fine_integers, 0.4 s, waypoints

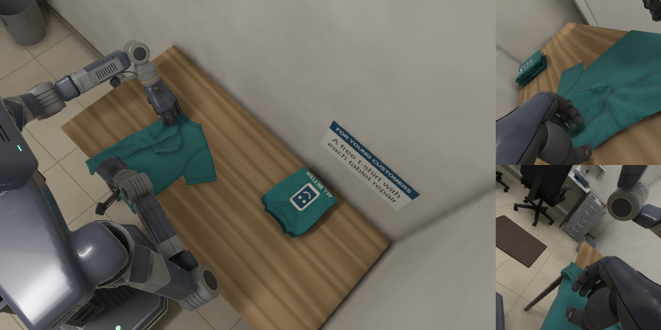R 238 71 863, 1 14 -99, 0 99 14, 23, tips 15 28 124, 21 66 125, 4 66 125, -13 66 121, -27 68 109. L 502 142 844, -1 -6 -100, 12 99 -6, 31, tips 15 -24 125, 21 -70 125, 4 -70 126, -13 -70 122, -28 -72 110. Base. Camera 100 -472 2163, 34 20 -92, 69 -71 10
23762,7088,86295,25,31267,2224,2298,1496,2779,12423,2117,6578,12528,404,6576,12525,-1256,6611,12148,-2748,6789,10932,50192,14224,84391,-1965,-31294,924,3121,1466,-2382,12457,2109,-6982,12522,371,-7025,12554,-1280,-7044,12191,-2804,-7215,10951,0,0,0

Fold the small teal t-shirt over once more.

23749,7065,86317,26,31268,2227,2331,1507,2756,12427,2114,6615,12528,406,6582,12522,-1253,6617,12145,-2742,6800,10931,50481,14546,81808,-1267,-31317,1661,3077,1483,-2376,12454,2106,-6989,12520,374,-7032,12551,-1277,-7051,12187,-2798,-7235,10952,-3,1,0
